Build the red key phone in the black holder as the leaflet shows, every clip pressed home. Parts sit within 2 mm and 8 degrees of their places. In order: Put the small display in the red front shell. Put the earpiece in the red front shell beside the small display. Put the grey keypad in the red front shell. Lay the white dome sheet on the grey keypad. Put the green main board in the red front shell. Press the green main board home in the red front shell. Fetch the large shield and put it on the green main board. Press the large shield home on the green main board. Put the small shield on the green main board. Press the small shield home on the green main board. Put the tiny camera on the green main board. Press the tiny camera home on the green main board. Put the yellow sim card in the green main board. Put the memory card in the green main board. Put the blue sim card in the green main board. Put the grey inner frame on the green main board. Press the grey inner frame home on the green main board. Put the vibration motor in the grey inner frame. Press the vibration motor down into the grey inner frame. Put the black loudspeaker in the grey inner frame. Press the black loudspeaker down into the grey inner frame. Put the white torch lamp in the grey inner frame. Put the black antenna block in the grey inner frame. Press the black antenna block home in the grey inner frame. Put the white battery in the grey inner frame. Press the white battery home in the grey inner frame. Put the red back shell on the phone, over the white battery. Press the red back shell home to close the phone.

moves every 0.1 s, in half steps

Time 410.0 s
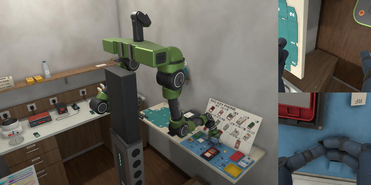C524 R633753552504600497424505565000t500493629i512507630m488507630e555678510 L492727601534589530434545440126t500575645i512426647m488426647e423646539

R498490500t500502500
R498486500t500501500
R500484498
Rm500499500
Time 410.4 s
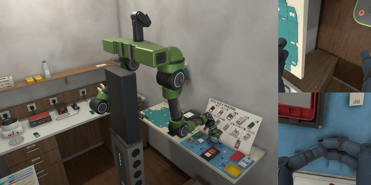C524 R633752552504600497424505565000t500495628i512506630m488505630e554678510 L492727601534589530434545440126t500575645i512426647m488426647e423646539

hold
R498498500
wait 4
Rt500498500i500502500m500501500
Rt500494501i500505501m500505501
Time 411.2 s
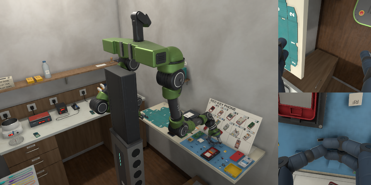C524 R633751552504600497424505565000t500495628i512506630m488505630e554678509 L492727601534589530434545440126t500575645i512426647m488426647e423646539

Rt500491502i500507501m500507501
Rt500493501
Rm500504500
Rt500498500
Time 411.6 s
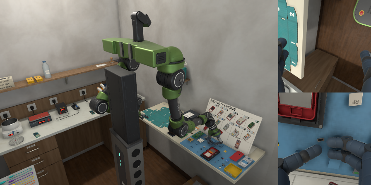C524 R633751552504600497424505565008t500487629i512512631m488512631e554678509 L492727601534589530434545440126t500575645i512426647m488426647e423646539

hold
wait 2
R500492500
R500486500
R500480500
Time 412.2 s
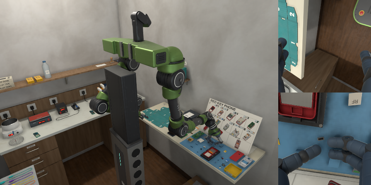C524 R633750552504600497424505565010t500486630i512513631m488513631e554678509 L492727601534589530434545440126t500575645i512426647m488426647e423646539

R502478502
hold
R504492504
hold
